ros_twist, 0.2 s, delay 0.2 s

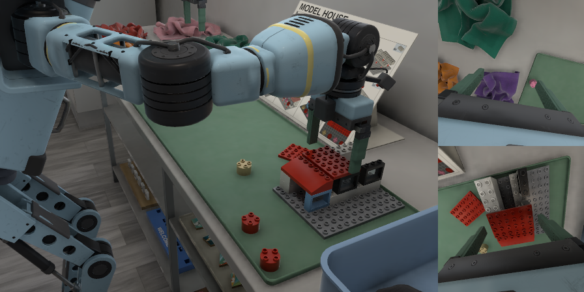R 510 -548 95, 0 0 -100, 2 -100 0, 110. L 564 241 163, 0 0 -100, 0 -100 0, 110. Base. Camera 21 -1059 490, 38 78 -50, 90 -44 0

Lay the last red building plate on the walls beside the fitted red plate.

right_twist: {linear: {x: 0.046, y: 0.167, z: 0.044}, angular: {x: 0.00, y: 0.00, z: 0.61}}
right_gripper: {position: 0.110}
left_twist: {linear: {x: 0.000, y: 0.000, z: 0.000}, angular: {x: 0.00, y: 0.00, z: 0.00}}
left_gripper: {position: 0.110}
cmd_vel: {linear: {x: 0.000, y: 0.000}, angular: {z: 0.00}}
